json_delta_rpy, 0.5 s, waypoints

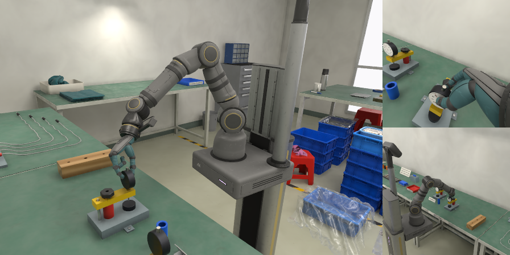R 518 79 941, -8 49 -87, 99 17 0, 10, tips 12 24 104, 13 56 105, 6 38 53. Base. Camera 744 762 1324, -52 -79 -32, -84 54 3

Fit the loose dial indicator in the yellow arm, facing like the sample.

{"arm": {"position": {"x": -0.1, "y": -3.9, "z": 7.5}, "rotation": {"roll": 0.2, "pitch": 0.0, "yaw": -0.5}, "grip": 0.23, "thumb": {"thumb_x": 0.0, "thumb_y": -6.0, "thumb_z": 0.0}, "index": {"index_x": 0.0, "index_y": 3.8, "index_z": 0.0}, "middle": {"middle_x": 0.0, "middle_y": -0.7, "middle_z": 8.1}}, "base": {"forward": 0.6, "left": -0.4, "turn_left": 0.0}}
